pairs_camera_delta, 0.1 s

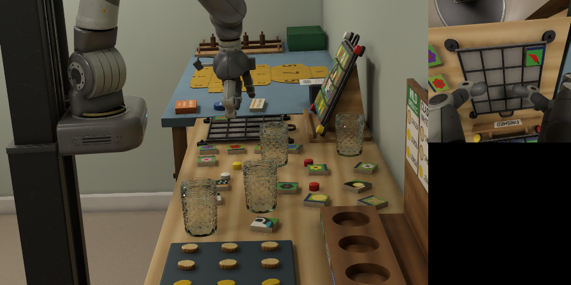R 56 -84 1956, 8 93 36, 19 -37 91, 48, tips 0 -37 158, 30 125 157, 0 35 160, -30 125 157. Base. Camera 563, -6 -95 -30

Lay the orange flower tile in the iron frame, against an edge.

position x=+21 y=+14 z=-50 rotation rx=+0.7 ry=+4.3 rz=+1.1 grip=+1 thumb thumb_x=+0 thumb_y=+0 thumb_z=+0 index index_x=+0 index_y=+0 index_z=+0 middle middle_x=+0 middle_y=+1 middle_z=+1 ring ring_x=+0 ring_y=+0 ring_z=+0
